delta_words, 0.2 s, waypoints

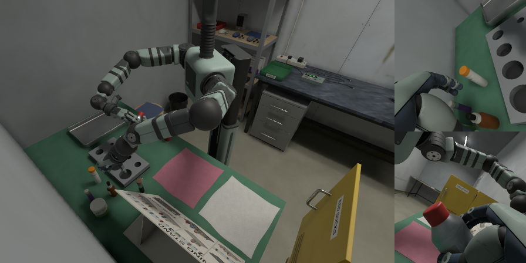R -267 614 701, 68 73 -8, 56 -58 -58, 41, tips 13 14 105, 20 67 105, 6 67 105, -9 36 47. L -306 651 455, 0 100 0, 99 0 -15, 77, tips 12 5 105, 20 -84 105, 5 -84 106, -8 -34 56. Base. Camera 801, 3 68 73, 100 -4 0

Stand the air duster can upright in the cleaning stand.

R left 8 near 12 tipaway 3 cw 6 tipright 5 close 15t503531490i498484497m500483496r500500500 L right 0 close 1t500500500i500500500m500500500r500500500 B500500500
